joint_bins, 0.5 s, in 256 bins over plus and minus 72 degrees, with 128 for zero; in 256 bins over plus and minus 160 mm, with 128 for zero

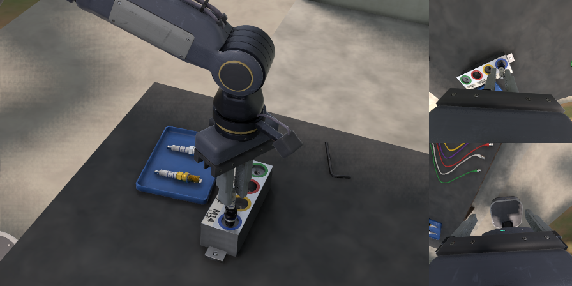R joints -34 39 13 68 -22 89 49, 441 57 279, 0 0 -100, 0 -100 0, 110. L joints 15 40 -50 66 19 69 144, 425 593 109, 0 0 -100, 37 -93 0, 18. Torso joints 458. Camera 1051 360 751, -73 24 -64, 28 96 3

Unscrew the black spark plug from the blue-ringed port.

128 128 128 128 128 128 128 255 138 122 150 128 111 126 31 43 128
